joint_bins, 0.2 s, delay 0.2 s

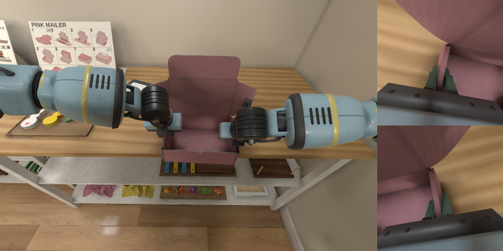R joints 121 36 -110 112 -129 69 -89, 561 -155 27, 53 -3 -85, -5 -100 0, 9. L joints 129 21 -115 98 -105 61 -99, 567 72 37, 36 -5 -93, -5 -100 3, 15. Torso joints 386. Base. Head 0 47. Camera 198 0 469, 68 0 -73, 0 -100 0

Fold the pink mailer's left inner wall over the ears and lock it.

128 128 128 128 128 128 128 1 130 129 129 130 129 129 127 0 128 128 128 128 128 128
